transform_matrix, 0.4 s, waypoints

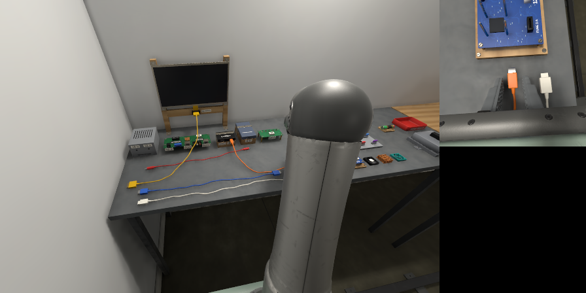R 471 -312 28, 1 -49 -87, -100 -3 0, 28. Base. Head -10 40. Camera 16 135 540, 75 -13 -64, -17 -99 0
matrix: 0.023 -1.000 0.012 0.471 -0.870 -0.026 -0.493 -0.312 0.493 0.001 -0.870 0.028; gripper: 0.028
base: 0.000 0.000 0.000
head: -0.173 0.699

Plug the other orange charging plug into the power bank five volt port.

matrix: 0.025 -1.000 0.013 0.471 -0.870 -0.028 -0.493 -0.315 0.493 0.001 -0.870 0.016
